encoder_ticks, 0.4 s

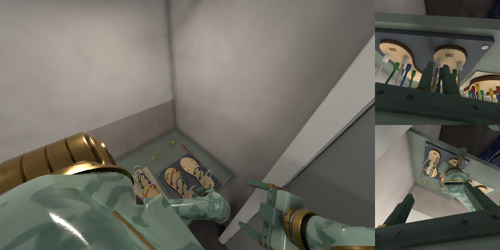R joints 75 32 -90 134 71 -68 7, 311 37 306, 18 63 -76, -83 -32 -46, 100. L joints 1 13 -41 104 104 137 -121, 304 218 51, 17 55 -82, -96 27 -2, 19. Torso joints 462. Base. Head 46 39. Camera 91 62 706, 54 56 -63, 72 -70 0
2904,2409,1023,3571,2855,1273,2126,100,2063,2200,1584,3229,3234,3612,668,19,462,0,0,2048,2569,2492

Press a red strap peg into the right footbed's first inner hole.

2903,2408,1022,3570,2855,1273,2126,100,2079,2255,1421,3307,3098,3485,762,26,462,0,0,2048,2568,2492
